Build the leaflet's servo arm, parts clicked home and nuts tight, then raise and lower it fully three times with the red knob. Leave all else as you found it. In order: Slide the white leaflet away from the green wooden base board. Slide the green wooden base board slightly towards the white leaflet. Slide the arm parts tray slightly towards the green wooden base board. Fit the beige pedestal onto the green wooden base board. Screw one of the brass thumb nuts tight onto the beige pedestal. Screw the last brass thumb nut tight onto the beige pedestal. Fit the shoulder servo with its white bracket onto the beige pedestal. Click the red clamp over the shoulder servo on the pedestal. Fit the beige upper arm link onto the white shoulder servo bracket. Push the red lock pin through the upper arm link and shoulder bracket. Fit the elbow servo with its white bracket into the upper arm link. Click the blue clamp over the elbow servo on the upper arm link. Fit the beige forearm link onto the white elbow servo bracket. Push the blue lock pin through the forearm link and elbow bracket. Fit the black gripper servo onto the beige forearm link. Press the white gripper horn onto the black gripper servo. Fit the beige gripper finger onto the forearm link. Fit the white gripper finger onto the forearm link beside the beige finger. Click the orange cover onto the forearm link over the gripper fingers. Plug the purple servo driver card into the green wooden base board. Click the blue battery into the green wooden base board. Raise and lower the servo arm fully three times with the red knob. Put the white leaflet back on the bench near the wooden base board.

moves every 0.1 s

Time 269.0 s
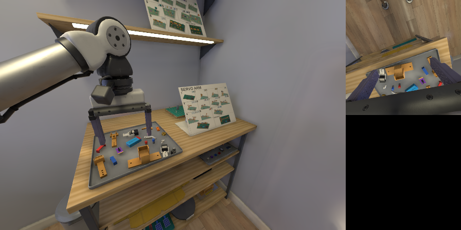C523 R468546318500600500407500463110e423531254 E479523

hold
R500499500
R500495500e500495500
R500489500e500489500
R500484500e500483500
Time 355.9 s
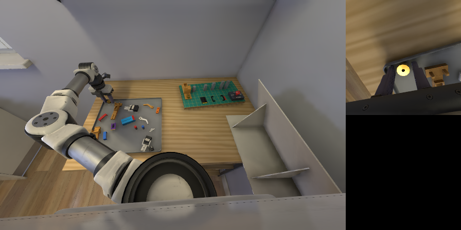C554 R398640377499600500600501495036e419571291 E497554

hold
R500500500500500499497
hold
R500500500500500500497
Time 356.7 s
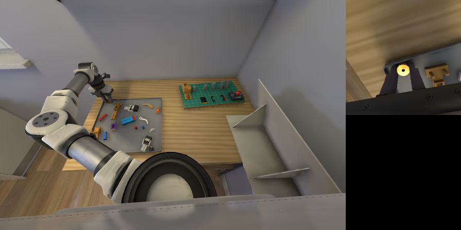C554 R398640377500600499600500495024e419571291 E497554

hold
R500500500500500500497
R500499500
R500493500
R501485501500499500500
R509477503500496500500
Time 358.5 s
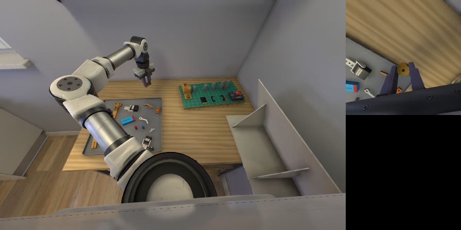C554 R464620396500600499563501578024e435556311 E497554

R565491518500474500500
R565492518500473499500
R565492518501473499500
R564493518501474499500
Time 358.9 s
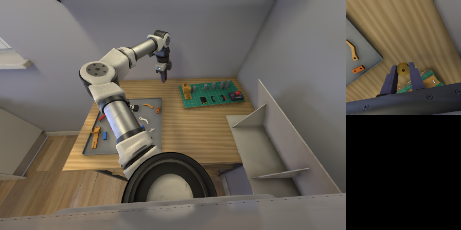C554 R490616403500600499530501595024e450554323 E497554

R565495518500474500500
R564502518500474500500
R560511516500476500500
R541525511501483500500
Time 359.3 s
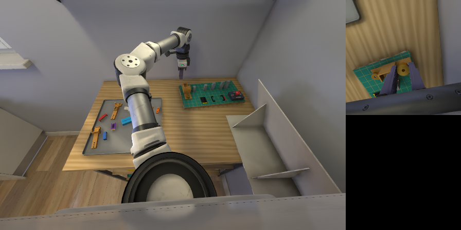C554 R516617410500600499494501600024e470555334 E497554

R521535506501491500500
R505534503
R501525501
R500513500
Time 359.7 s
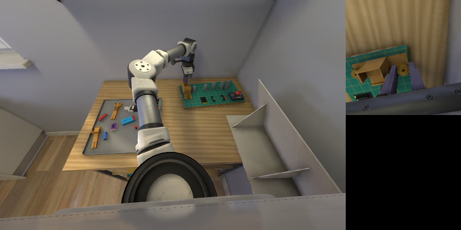C554 R522630412500600499486501599024e474561336 E497554

hold
R499501500
hold
hold
R500501500500499500500
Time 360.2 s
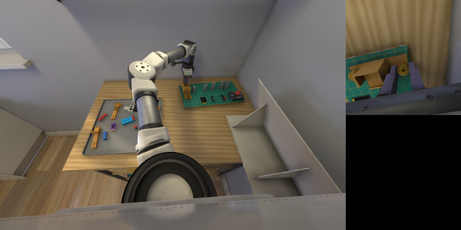C554 R522631412500600500487500599024e474562336 E497554

R500502500
R500503500
R500503500
R500503500
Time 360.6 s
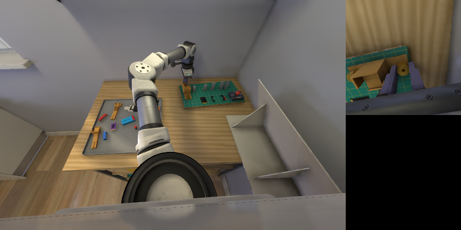C554 R521632412500600500486500599024e474563336 E497554

R500504500
R500505500
R500506500
R500504500
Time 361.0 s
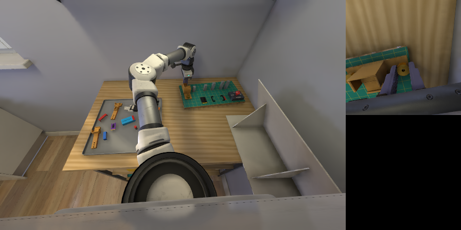C554 R522634412500600500486500599024e474564337 E497554

hold
hold
R500502500500524500500
R500502500499549500500
R500502500499562500500
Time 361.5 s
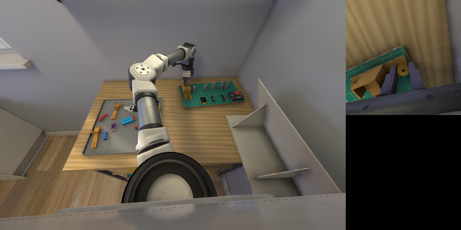C554 R522634412501600499517500599024e474564337 E497554

R499502500500563500500
R499502500500563500500
R499502500500563500500
R499502500500564501500
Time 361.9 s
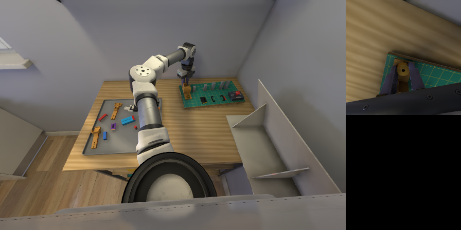C554 R522634412500600499586500550024e474566337 E497554

R499502500500564501500
R499502500500563501500
R499502500499563500500
R499502501499563500500
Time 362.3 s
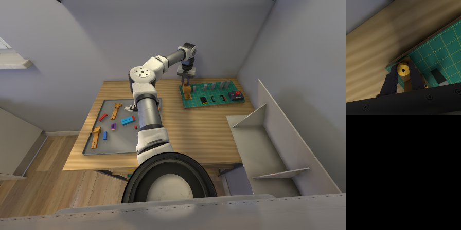C554 R522634412500600500594500465024e473567337 E497554

R499502501500563501500
R499502501500563501500
R499502501500564500500
R499502501500564500500
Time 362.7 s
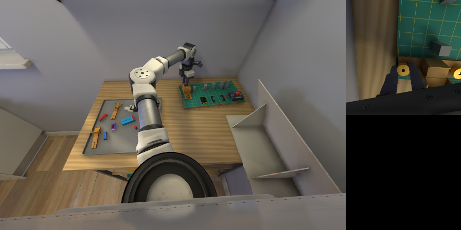C554 R521634412500600500533500406024e473568337 E497554

R499502501500563501500
R500502501500563501500
R500502501500563501500
R500502501500563500500
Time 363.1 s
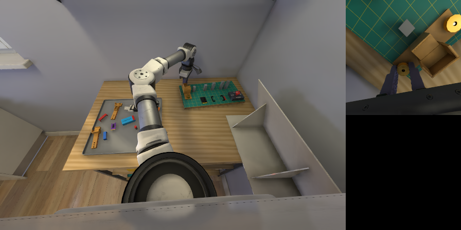C554 R522634412500600501448500415024e473569337 E497554

R500502501499563500500
R500502501499563500500
R500502500500564501500
R500502500500564500500
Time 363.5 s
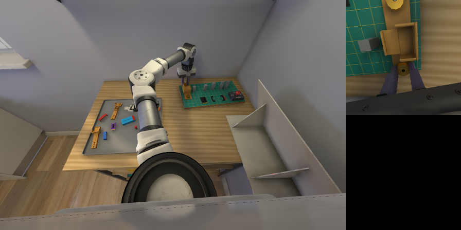C554 R522634412500600500401500485024e473570337 E497554

R500502500500559500500
R501502500500538500500
R500502500500516500500
R500502500500504500500
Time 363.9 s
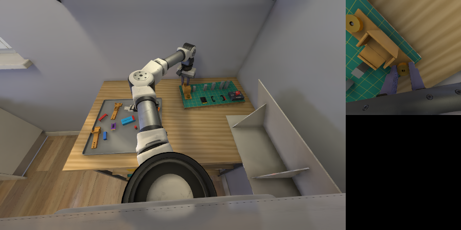C554 R522634412501600500408500540024e472571337 E497554

hold
hold
R500502500500500500509
hold
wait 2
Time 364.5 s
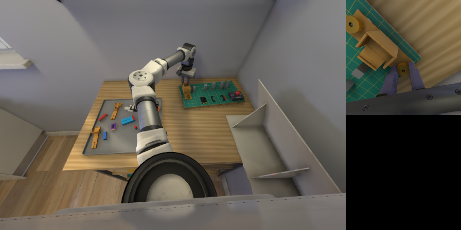C554 R522634412501600501409500541024e472571337 E497554

hold
hold
R500499500500496500500
R500499501500477500500
